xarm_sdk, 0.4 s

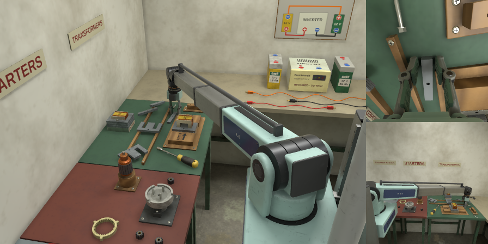R 549 -855 16, 2 0 -100, -99 13 -2, 30. Base. Camera 167 666 890, 19 -84 -51, -98 -20 -3
arm.set_servo_cartesian([548.9, -854.6, 16.4, -179.1, 0.0, -97.2])
arm.set_gripper_position(264)
base.move(0.0, 0.0, 0.0)

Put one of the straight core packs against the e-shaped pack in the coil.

arm.set_servo_cartesian([548.8, -854.5, 15.6, -179.1, 0.0, -97.2])
arm.set_gripper_position(0)
